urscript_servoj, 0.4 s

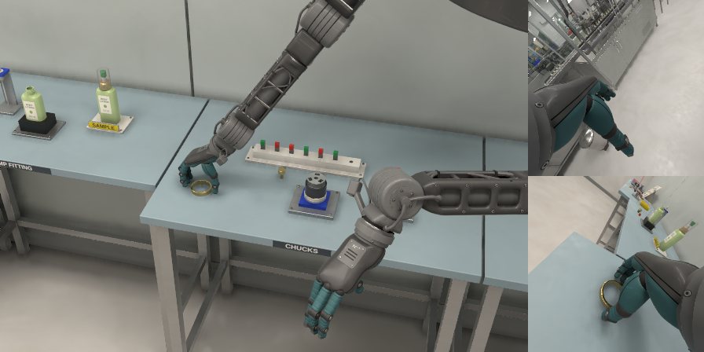R joints 9 31 -23 33 -11 -27 97, 368 -598 16, 0 0 -100, 43 -90 0, 73, tips 15 3 125, 21 91 125, 4 91 126, -12 91 122. L joints 25 12 -37 83 2 -66 38, 599 95 292, 0 0 -100, -100 0 0, 96, tips 15 12 123, 21 -106 124, 4 -106 125, -13 -107 122. Torso joints 747. Base. Camera 1210 593 1171, -53 -59 -61, -74 67 0
servoj([0.1571, 0.5403, -0.4041, 0.5738, -0.1994, -0.4776, 1.6960]) # right
rq_move(62) # right
set_thumb([0.015, 0.003, 0.125]) # right
set_index([0.021, 0.091, 0.125]) # right
set_middle([0.004, 0.091, 0.126]) # right
set_ring([-0.012, 0.091, 0.122]) # right
servoj([0.4308, 0.2122, -0.6503, 1.4441, 0.0380, -1.1454, 0.6628]) # left
rq_move(0) # left
set_thumb([0.015, 0.012, 0.123]) # left
set_index([0.021, -0.106, 0.124]) # left
set_middle([0.004, -0.106, 0.125]) # left
set_ring([-0.013, -0.107, 0.122]) # left
set_torso([0.747])
set_base([0.000, 0.000, 0.0000])

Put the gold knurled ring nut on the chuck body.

servoj([0.1567, 0.5404, -0.4041, 0.5749, -0.1993, -0.4782, 1.6959]) # right
rq_move(101) # right
set_thumb([0.015, 0.010, 0.125]) # right
set_index([0.021, 0.081, 0.125]) # right
set_middle([0.004, 0.082, 0.125]) # right
set_ring([-0.012, 0.084, 0.122]) # right
set_base([0.000, 0.000, -0.0003])
